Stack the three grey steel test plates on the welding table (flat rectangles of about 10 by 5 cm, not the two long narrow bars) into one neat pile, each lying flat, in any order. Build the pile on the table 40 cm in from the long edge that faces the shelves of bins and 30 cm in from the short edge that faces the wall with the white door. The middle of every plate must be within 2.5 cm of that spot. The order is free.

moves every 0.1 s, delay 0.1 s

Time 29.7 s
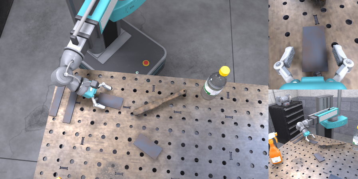C567 R477735338580556479474500403070e446708372

R504504498501500503500
R502504499501500503490
R501503500501500503500
R501503500501500502466
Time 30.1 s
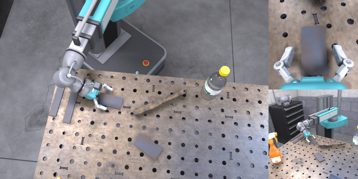C567 R478737338578559479474500403069e448708371

R501502500500499501500
R501501499
hold
R501499500
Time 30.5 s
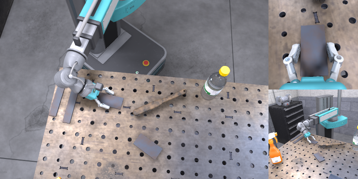C567 R479738337577561480475500403050e449708371

R500495500499501497500
R500490500498502494500
R500485499497503490500
R500479498496503487500
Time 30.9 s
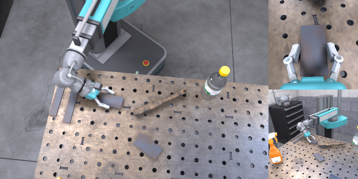C567 R479736337579557478474500404049e448708372

R502475495496504485500
R507473490495505484500
R517476480495506486500
R526482470496507489500
